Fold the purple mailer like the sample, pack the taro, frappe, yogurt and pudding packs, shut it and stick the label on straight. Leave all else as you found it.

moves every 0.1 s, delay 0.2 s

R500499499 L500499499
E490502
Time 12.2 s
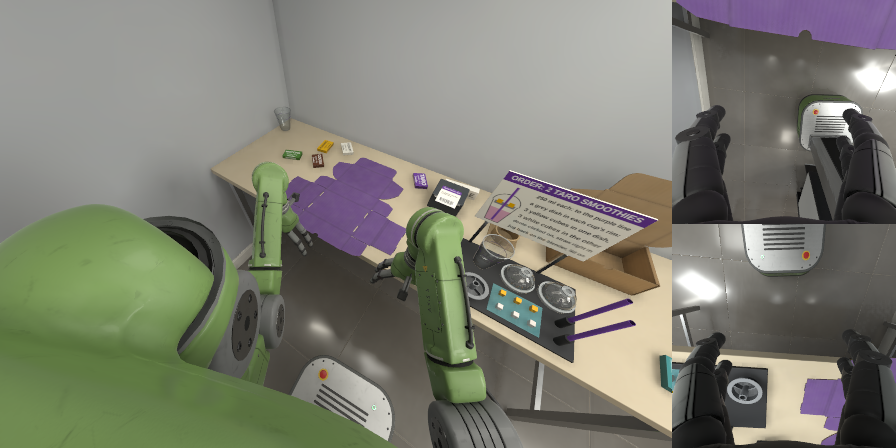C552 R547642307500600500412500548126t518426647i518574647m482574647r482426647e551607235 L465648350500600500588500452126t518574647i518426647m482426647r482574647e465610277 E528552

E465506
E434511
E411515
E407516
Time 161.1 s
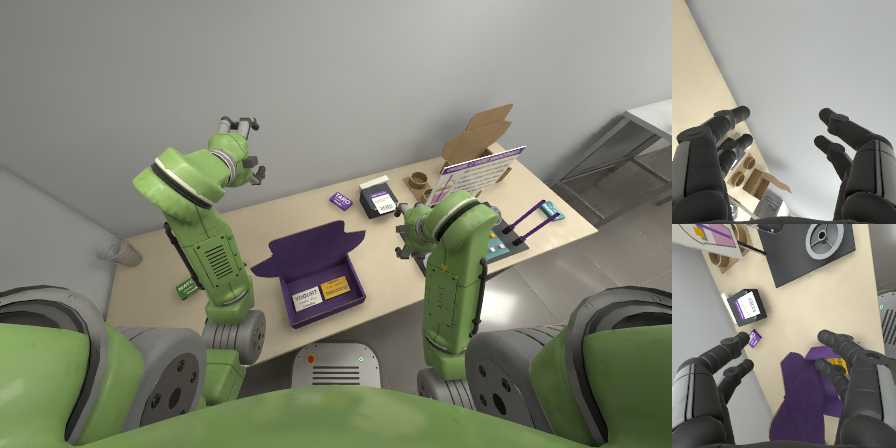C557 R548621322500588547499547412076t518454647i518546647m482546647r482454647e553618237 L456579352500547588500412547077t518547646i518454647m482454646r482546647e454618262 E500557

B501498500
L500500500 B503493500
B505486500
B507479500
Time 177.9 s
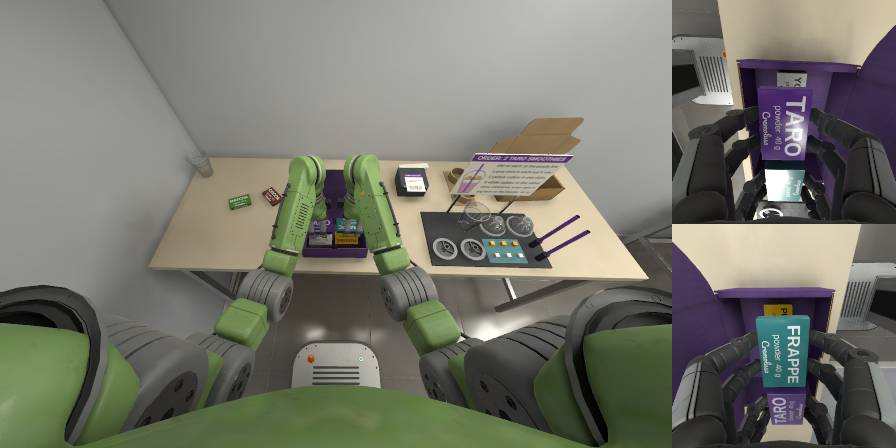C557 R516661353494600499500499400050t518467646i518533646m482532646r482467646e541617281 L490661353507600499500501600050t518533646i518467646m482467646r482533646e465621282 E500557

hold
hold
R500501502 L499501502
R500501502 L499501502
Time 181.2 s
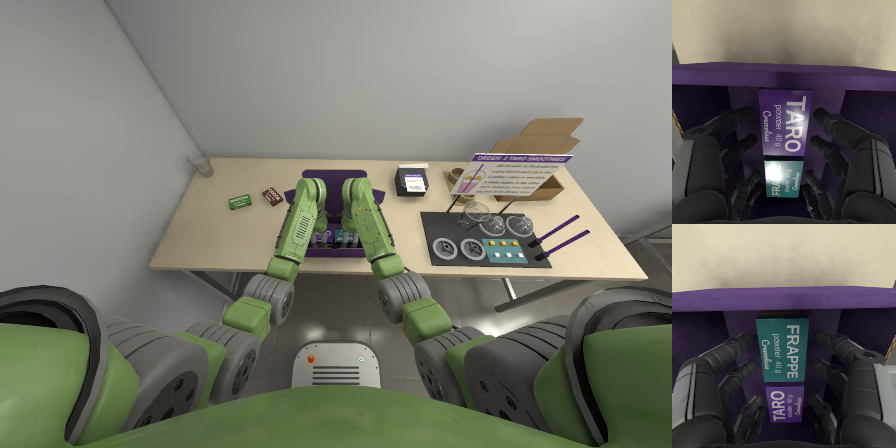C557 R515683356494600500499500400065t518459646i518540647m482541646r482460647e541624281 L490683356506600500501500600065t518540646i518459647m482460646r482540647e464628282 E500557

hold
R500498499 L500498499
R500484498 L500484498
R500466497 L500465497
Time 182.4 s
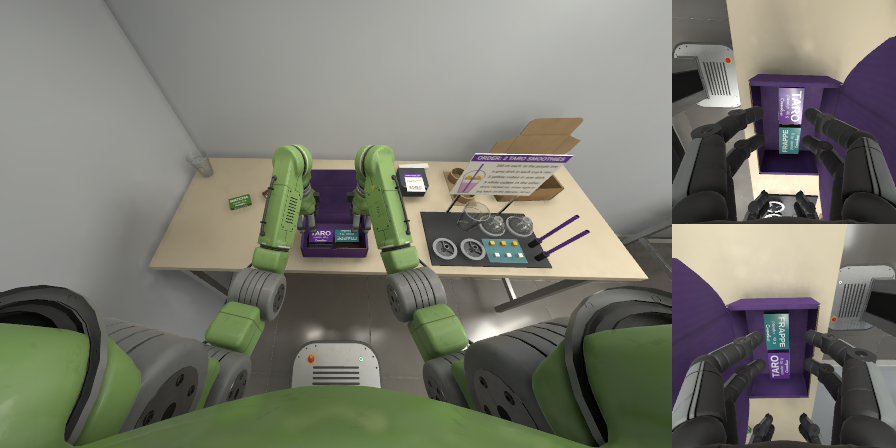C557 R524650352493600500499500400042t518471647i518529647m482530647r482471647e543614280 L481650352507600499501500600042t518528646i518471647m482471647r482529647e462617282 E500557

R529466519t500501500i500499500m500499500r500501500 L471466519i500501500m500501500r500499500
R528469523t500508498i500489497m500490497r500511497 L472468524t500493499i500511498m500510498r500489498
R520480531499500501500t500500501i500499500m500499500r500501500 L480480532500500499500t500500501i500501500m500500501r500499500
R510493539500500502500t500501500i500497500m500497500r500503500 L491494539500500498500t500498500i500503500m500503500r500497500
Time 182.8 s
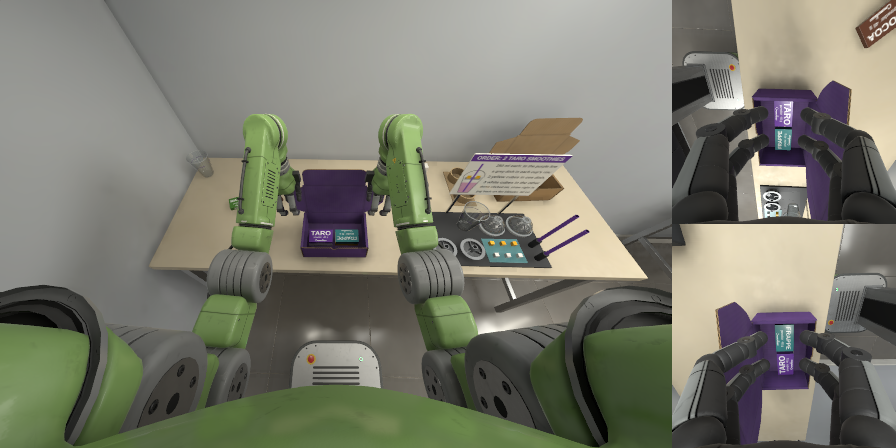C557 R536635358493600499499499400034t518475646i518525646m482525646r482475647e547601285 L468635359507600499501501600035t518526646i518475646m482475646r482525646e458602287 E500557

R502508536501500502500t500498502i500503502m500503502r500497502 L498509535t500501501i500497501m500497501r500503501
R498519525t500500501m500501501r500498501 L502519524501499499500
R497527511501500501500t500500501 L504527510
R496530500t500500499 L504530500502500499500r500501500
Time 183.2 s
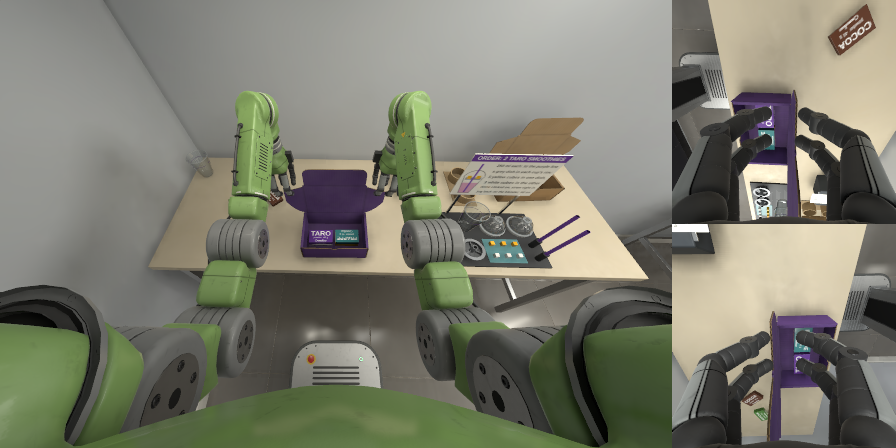C557 R540633371491600498499498400028t518477646i518522646m482522646r482478646e550595299 L464633372509600497502503600029t518523646i518478646m482478646r482521646e456596301 E500557

R497522495t500500499 L503522496
hold
R499501499
Rt500501500i500497500m500499500r500502500e500477497 Lt500498500i500501500m500501500r500499500e500475497
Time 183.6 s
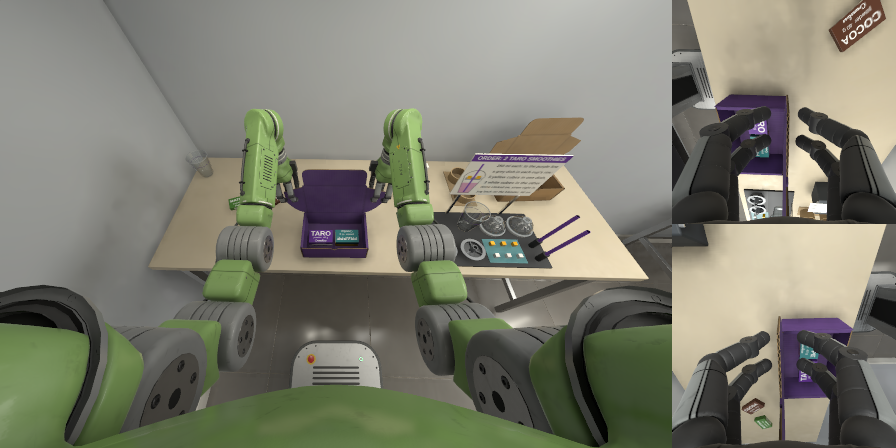C557 R539644374490599498499498400030t518477646i518523647m482523647r482477647e549602301 L465644375510599499501501600030t518523647i518478646m482477646r482523646e456604302 E500557

Rt500504500i500494500m500495500r500506500 Lt500495500i500505500m500505500r500495500e500475497
Lt500495500e500475497
Rt500504500i500494500m500495500r500506500 Lt500495500i500505500m500505500r500495500
Rt500504500i500494500m500495500r500506500 Lt500495500i500505500m500505500r500495500e501475497
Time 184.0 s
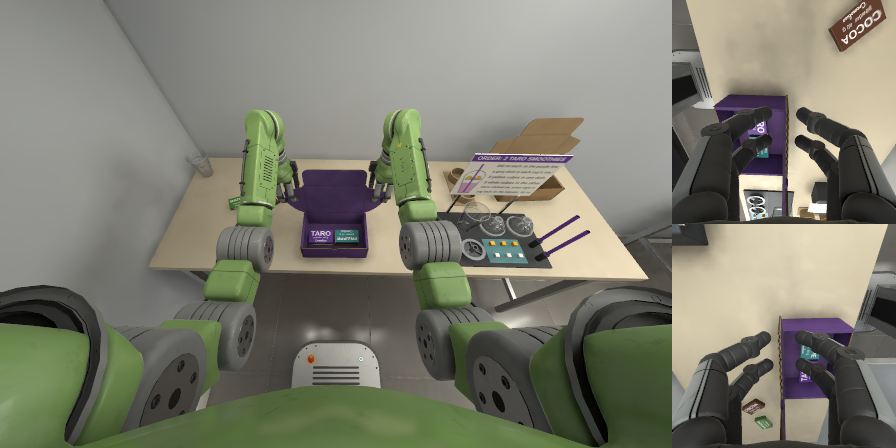C557 R539645374490599498499498400024t518479646i518519647m482521647r482480647e549597299 L465645375510599499501501600024t518520647i518480646m482479646r482520646e456605302 E500557

Rt500504500i500494500m500495500r500506500 Lt500495500i500505500m500505500r500495500
Rt500504500i500494499m500495500r500506499 Lt500495500i500505500m500505500r500495500
Rt500504500i500494499m500495500r500506499 Lt500495500i500505500m500505500r500495500e501474497
Rt500504500i500494500m500495500r500506500 Lt500495500i500505500m500505500r500495500e500474497
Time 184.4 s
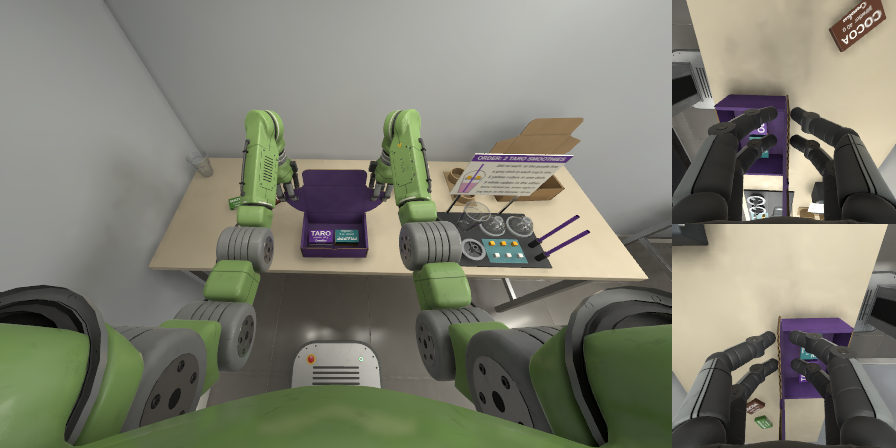C557 R539645374490599499499499400012t518484646i518513647m482515647r482487647e549597299 L465645375510599499501501600012t518514647i518485647m482485646r482515646e456605302 E500557

Rt500504500m500495500r500505500 Lt500495500i500505500m500505500r500495500e500474497
Rt500504500i500496500m500495500r500505500 Lt500495500i500505500m500505500r500495500e501475497
Rt500504500i500500499m500495500r500500499 Lt500498500i500505500m500505500r500495500
Rt500504500m500495500 Li500501500m500503500r500499500
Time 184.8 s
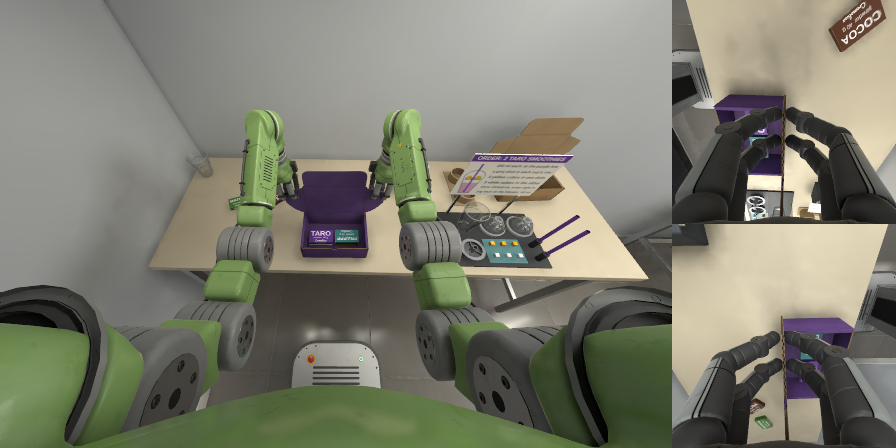C557 R539645374490599499499499400002t518489646i518508647m482509647r482491647e549597299 L465645375510599499501501600002t518508647i518491647m482491647r482509647e456605302 E500557

Rt500502499i500494498m500495498r500506498 Lt500492496i500510495m500509495r500491495
Rt500508496i500483493m500486493r500517493 Lt500485492i500519490m500518490r500481490e501475497
Rt500514492i500474487m500477487r500526487 Lt500480489i500526484m500524485r500474484e501475497
Rt500517491i500473485m500475485r500528484 Lt500482490r500475486e500474497
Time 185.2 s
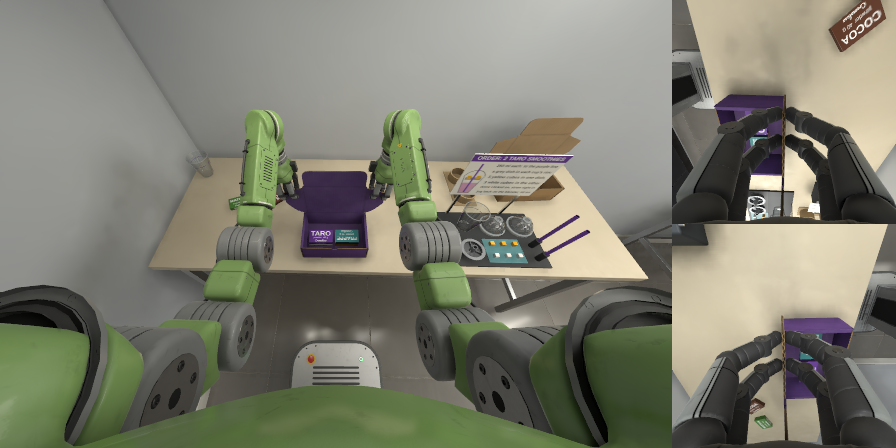C557 R539645374490599499499499400000t518491647i518507647m482507647r482491647e549597299 L465645375510599499501501600000t518507647i518492647m482493646r482508647e456605302 E500557

Ri500475485 Li500525485e501474497
Li500525486m500523487
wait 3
R500499494501511499500 L501499493500488501500
R499499489502522499500 L502499488501476501500e502509488
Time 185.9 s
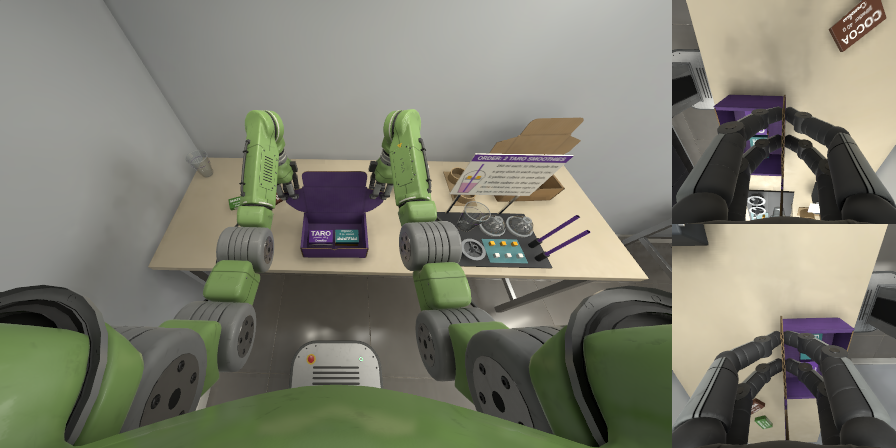C557 R539645374490599499499499400000t518492646i518505646m482506646r482493646e549597299 L465645375510599499501501600000t518506646i518493646m482493646r482507646e456605302 E500557

R498499487502526499500 L503499485502472501500e502509485
R497499487501527499500 L504499485501472501500e503507487
R496499489500528499500 L505499488500472501500e504505490
R495499491499528499500i500476486r500526486 L506499491499471501500e505503493
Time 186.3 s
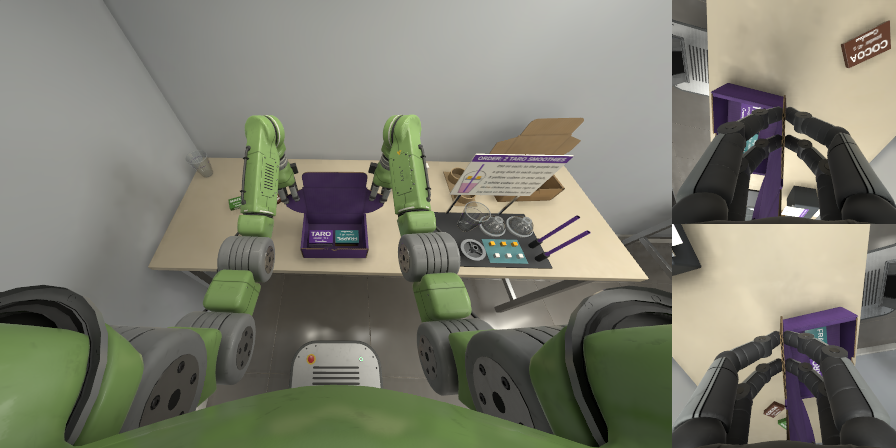C557 R539645371491600503473501404000t518492646i518505646m482506646r482493646e549602294 L466645372509600503473499596000t518506646i518493646m482493646r482506646e456608296 E500557

R493500492499529499500 L507500492499471501500e505500495
R492500493499529499500 L507500493499472501500e505499495
R492499492498528499500 L508499492498472501500e505498497
R491500492498528500500 L509500492498472500500e505498498
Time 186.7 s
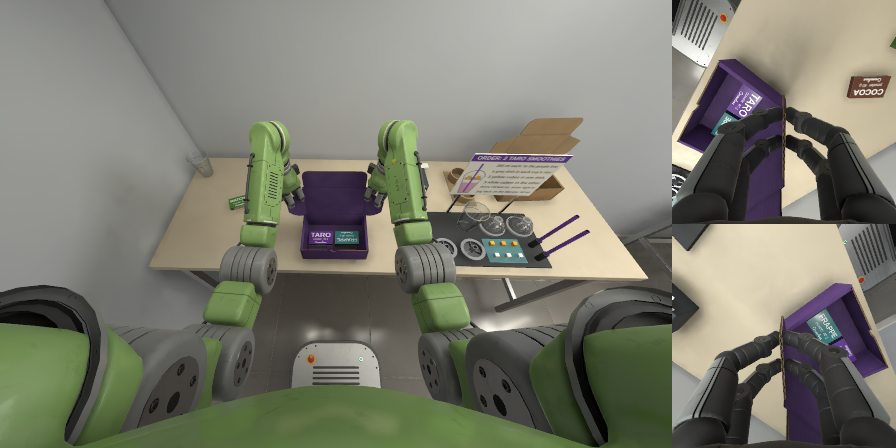C557 R537645368495600506436502424000t518492646i518505646m482506646r482493646e547606290 L468645368505600506435499576000t518506646i518493646m482493646r482506646e458610292 E500557

R490500494499528500500 L509500494499472500500e505497499
R490500495498528500500 L509500495499472500500e505497501
R490500496498527500500 L509500496498472500500e505497501
R490501496499526500500 L509501496499474500500e505497500
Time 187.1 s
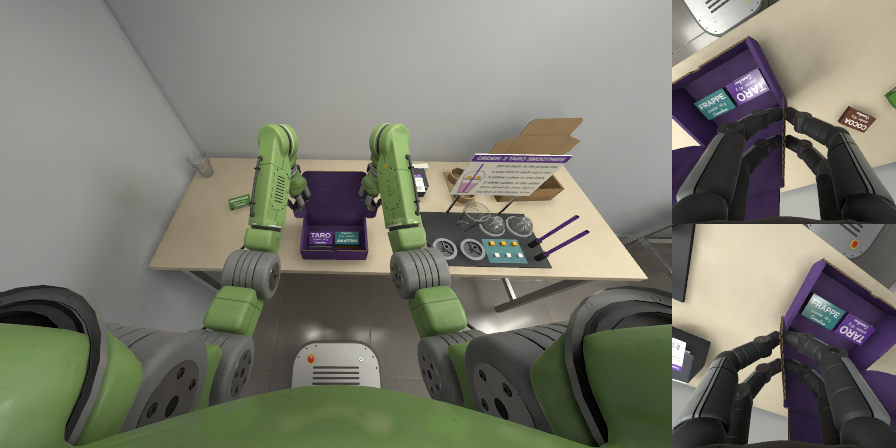C557 R533645365498600506409501458000t518492646i518505646m482506646r482493647e545608289 L471645365502600506409499542000t518506646i518493646m482493646r482506646e460610290 E500557

R490501495500524501500e496501499 L508502495500476500500
R491503493502521501500 L507503493502478499500
R494507487509515501500e498507496 L505507487509485498500e500521476
R496512480517509501500e501509484 L503512479517491499500e496534456
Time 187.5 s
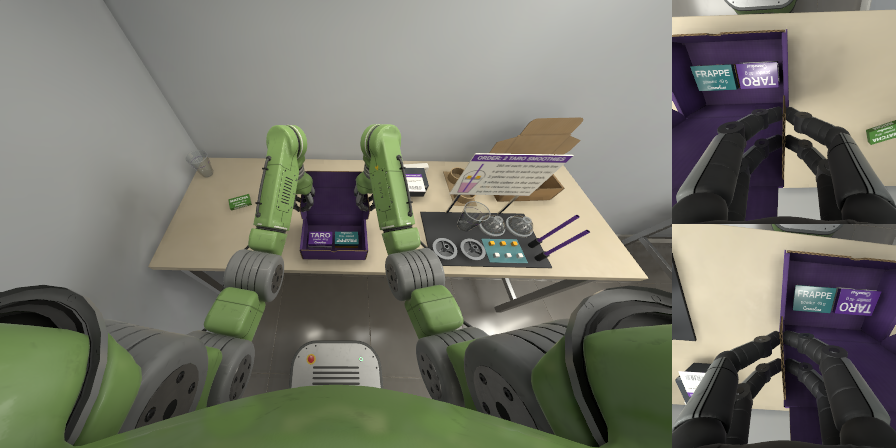C557 R530644364500600506400500492000t518492646i518505646m482506646r482493647e543609289 L475645364500600506400499508000t518506646i518493646m482493646r482506646e462609289 E500557

R498516475522503501500 L501516475521496499500
R500519475524500501500 L501519477522499500500
R500521479523500501500 L500521480522500500500
R500523483522500501500 L500522483522500500500
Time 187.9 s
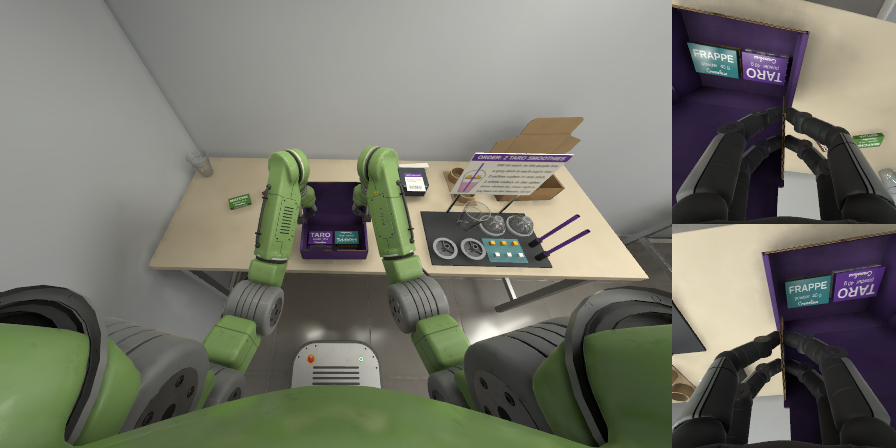C557 R528647358501596528401498512000t518492646i518505646m482506646r482493646e545618272 L477647358500596528401503488000t518506646i518493646m482493645r482506646e461621273 E500557

R500525485521499500500 L500524485522500500500
R500526486521499500500t500513493i500482490m500481490r500520490 L500525486522501500500
R500527488522500500500t500504498i500493497m500493497r500507497 L500526487522501500500
R499526490521500500500t500499500i500501500m500500501r500499500 L500524489521500500500r500477488
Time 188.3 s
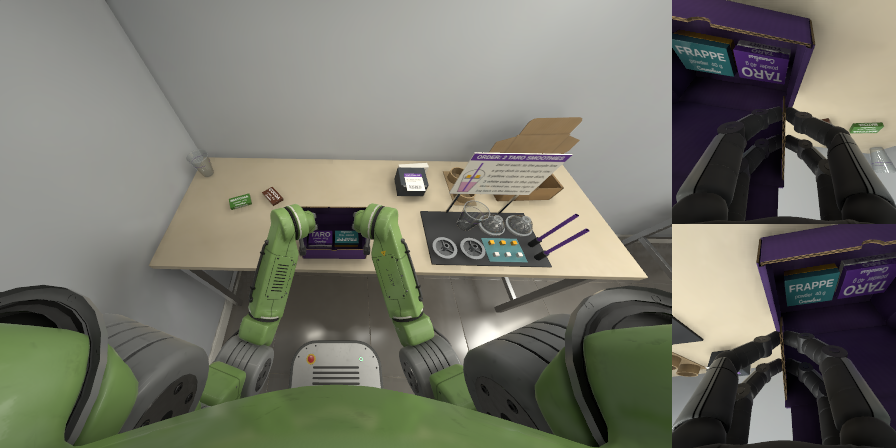C557 R528654351501580559401493510000t518492646i518505646m482506646r482494646e551631247 L477655352499580559401507489000t518506646i518493646m482493645r482506645e454634248 E500557

R499518493513499501500t500499500m500501500r500499500 L500516493513501500500
Rt500499500i500502500m500501500r500499500
R499503500t500499500i500502500m500502500r500498500
R499499497t500495500i500507500m500506500r500493500
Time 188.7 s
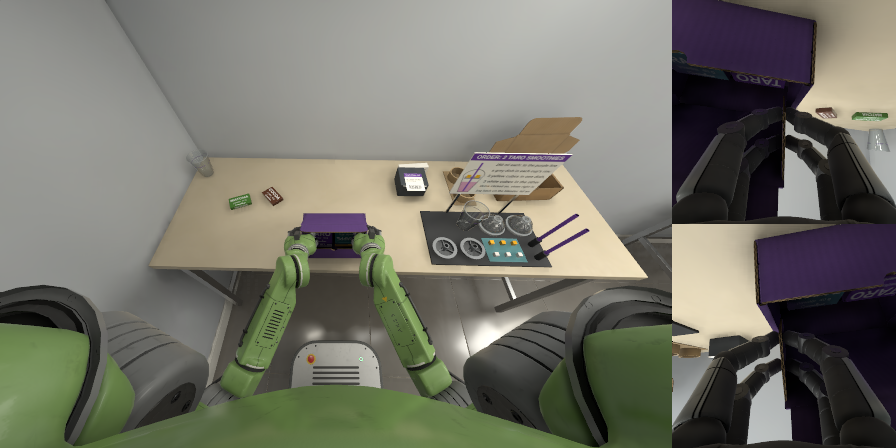C557 R528662347501560580401491508001t518489647i518506647m482508647r482491647e559635228 L477662347500560580401510492000t518506646i518493646m482493645r482506646e446637228 E500557

R500488484t500488499i500514500m500512500r500486499
R501476470499499499500t500481499i500518500m500516500r500483499
R505470464494499499500t500483499i500516500m500515500r500486500
R509469465488498498500t500494500
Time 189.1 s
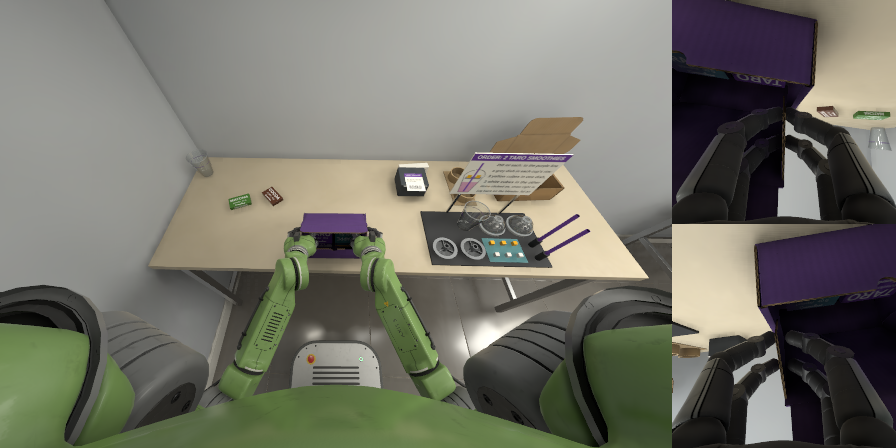C557 R528661343500561580401490507014t518483647i518512646m482513647r482485647e561634225 L477662347500560580401510493000t518506646i518493646m482493645r482506646e446636227 E500557

R510468466484497498500t500502500r500497500
R507467469483497498500r500499500
R494466481485498497500
R479464493486498497500e476505554 Le501499501
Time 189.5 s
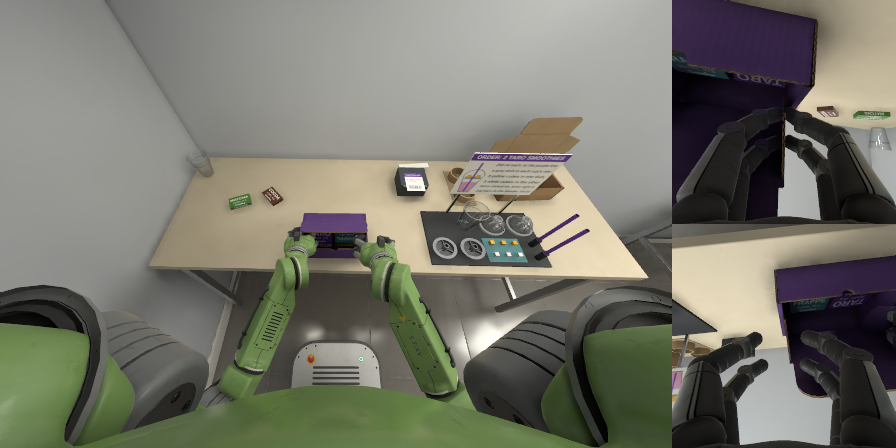C557 R531647328499572570400493505042t518470646i518527646m482528647r482472646e564628220 L477662347500560580401510493000t518506646i518493646m482493645r482506646e446636227 E500557

R471465502486498498500
R468470508486498499500
R467484519488497498500
R469500528489497498500
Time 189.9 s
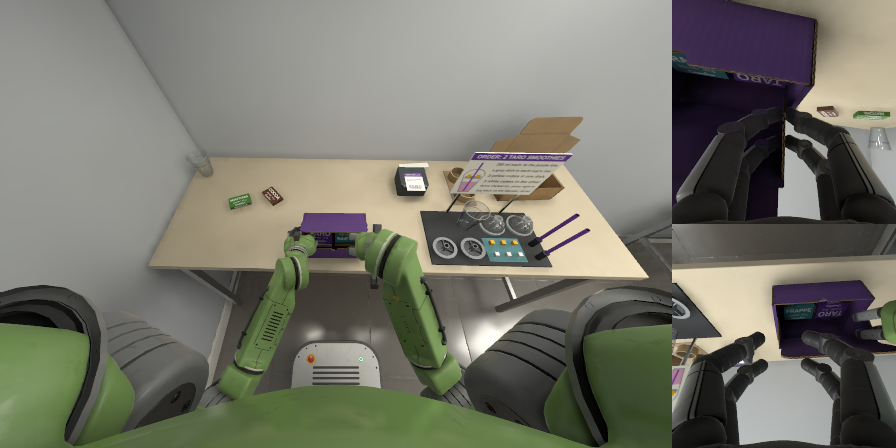C557 R524632322499585553400497503040t518472646i518528646m482528647r482472646e556626237 L477662347500560580401510493000t518506646i518493646m482493645r482506646e446636227 E500557

R481515526489498499500
R493523519490499500500 Lt500486493i500519490m500517492r500483492
R499516510 Lt500495498i500507497m500506498r500494498
R501506503499500501500 L501502499t500501500i500499500m500500501r500501500
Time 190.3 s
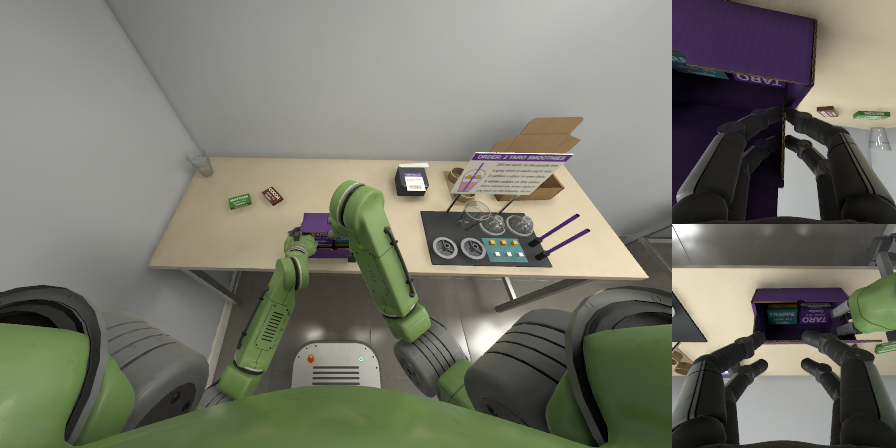C557 R512632331501593536400501500040t518472646i518528646m482528647r482472646e545617255 L477662347500560580401510493000t518506646i518493646m482493645r482506645e446636227 E500557

Lt500501500i500499500m500499500r500501500
L500501499t500501500i500498500m500499500r500502500
Lt500501499i500498499m500498499
Lt500506499i500494500m500494500r500505500
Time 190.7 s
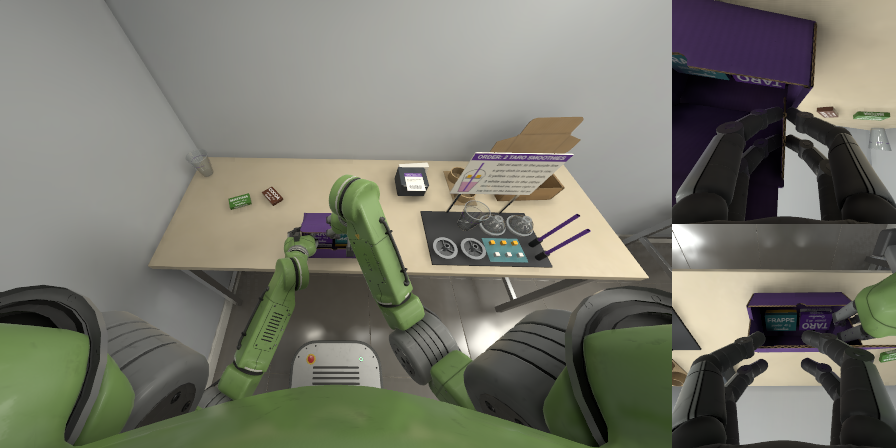C557 R512636334500595532400500500040t518472646i518528646m482528647r482472646e544618257 L477662347500560580401510493001t518509647i518492647m482492646r482508646e446636227 E500557

Lt500512499i500489500m500487500r500511500
Lt501519499i500484501m500483501r500516501
Lt501523498i500482500m500481500r500519500
L501495494t500515499i500485500m500486500r500515500
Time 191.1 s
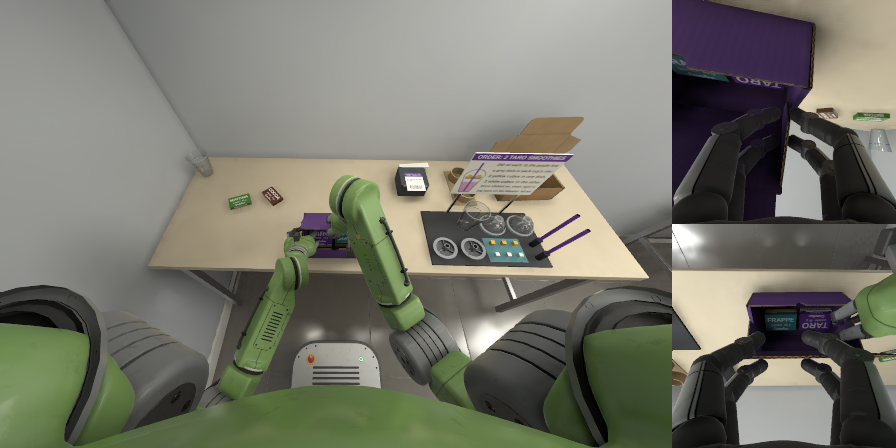C557 R512636334500595532400500500040t518472646i518528646m482528647r482472646e544618257 L477663346500561580401510493013t518516647i518486646m482486646r482513646e446636227 E500557

L501484479t500505500i500491500m500492500
L494476470498500500500t500498501
L477477477490500501500
R500500497 L462482489483501501500
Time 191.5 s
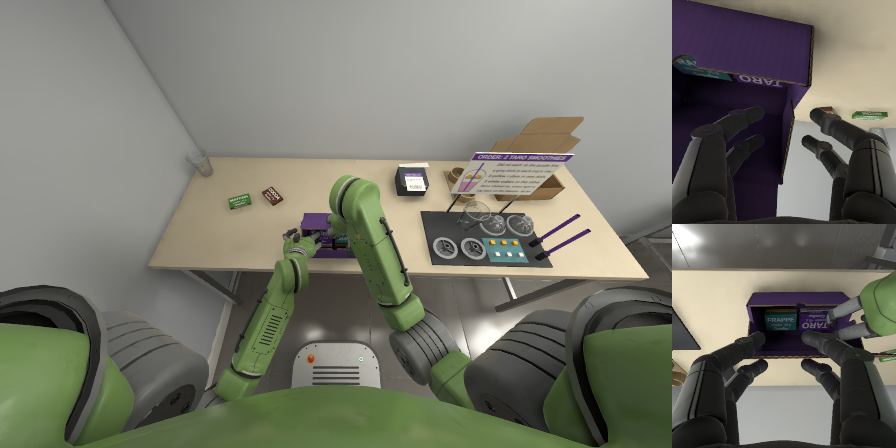C557 R512636334500595532400500500040t518472646i518528646m482528647r482472646e544618257 L477660342500561579401510493051t518536645i518469647m482468646r482531646e444635224 E500557

R500503497499500500500 L459485499479503501500
R500508495497500500500 L465488509477503502500
R500517489493500500500 L478492527475503502500e513494580
R501525483491499500500 L489494542473503501500e506487601
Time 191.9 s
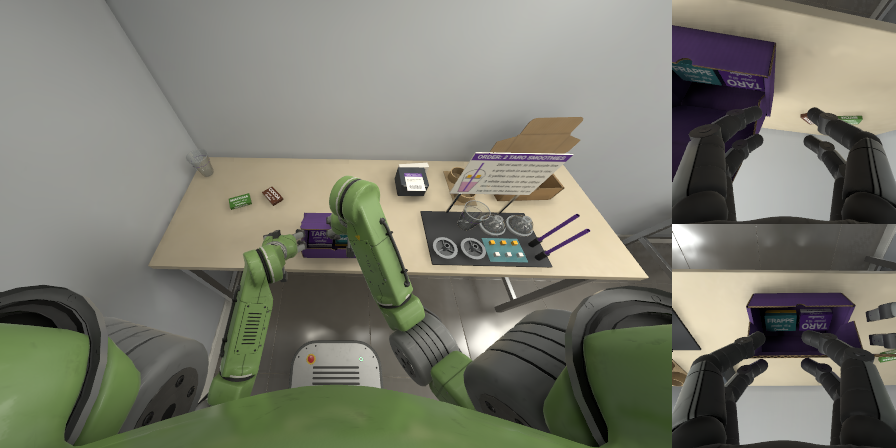C557 R512636333500595532400500500040t518472646i518528646m482528646r482472646e544618257 L466653337501574568401508493050t519533646i518467647m482467646r482533646e450632226 E500557

R501528482490500500500 L497494547473503501500
R500527483490500500500m500499500 L502495545475503501500
R501524486491500499500 L514498539481502501500
R501520490492500500500 L528502534487501501500
